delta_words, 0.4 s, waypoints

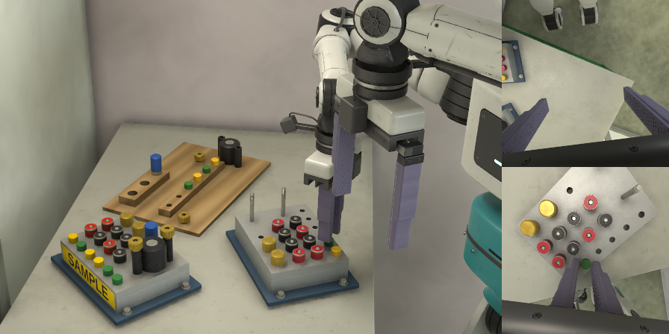R 148 807 1264, 0 100 0, 52 0 85, 22. L 155 550 909, 0 100 0, 40 0 -91, 128. Base. Camera 894, 0 47 88, 100 -1 0

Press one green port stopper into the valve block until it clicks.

R left 1 up 1 away 1 tipaway 0 close 22 L down 1 B500500500
